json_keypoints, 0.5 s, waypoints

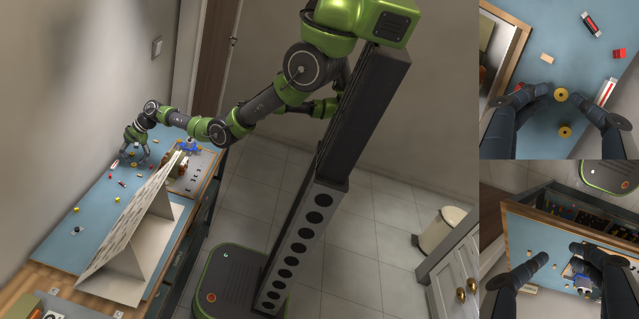R 289 -262 142, 34 0 -94, -38 91 -14, 29, tips 0 -24 145, 12 22 146, -12 22 147. L 614 57 60, -5 13 -99, 93 38 0, 29, tips 0 24 145, 12 -22 146, -12 -23 146. Base. Camera 135 1051 1021, 6 -78 -62, -95 -23 21
{"right": {"points": [248.2, -261.6, 255.3, 298.3, -284.3, 145.9, 279.9, -239.8, 139.0], "thumb": [0.0, -23.5, 145.1], "index": [11.5, 22.2, 146.5], "middle": [-11.5, 22.2, 146.5]}, "left": {"points": [619.8, 42.0, 178.4, 636.1, 66.5, 59.5, 590.9, 48.0, 59.6], "thumb": [0.0, 23.6, 145.4], "index": [11.5, -22.1, 146.4], "middle": [-11.5, -22.6, 146.4]}, "base": [0.0, 0.0, 0.000]}

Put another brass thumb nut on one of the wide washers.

{"right": {"points": [248.2, -261.7, 255.2, 298.4, -284.6, 145.8, 279.8, -239.9, 138.9], "thumb": [0.0, -23.6, 145.0], "index": [11.5, 22.8, 147.3], "middle": [-11.5, 22.8, 147.3]}, "left": {"points": [624.8, 39.9, 156.3, 641.0, 64.3, 37.4, 596.0, 45.8, 37.5], "thumb": [0.0, 22.9, 145.7], "index": [11.5, -22.2, 146.4], "middle": [-11.5, -22.9, 145.6]}, "base": [-0.1, 0.0, 0.000]}
